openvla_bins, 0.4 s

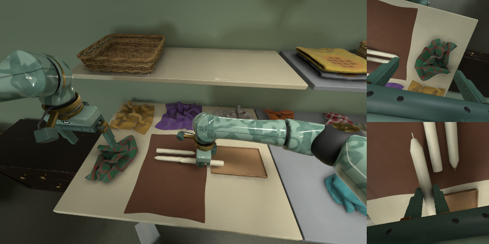R 71 159 579, 0 70 71, 9 -71 70, 22. L -266 56 420, 0 69 72, -99 -8 7, 110. Base. Head 6 46. Camera 1405, 0 -70 -72

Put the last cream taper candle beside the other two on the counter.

84 129 130 128 128 128 41 128 128 128 128 128 128 255 128 128 128 128 128
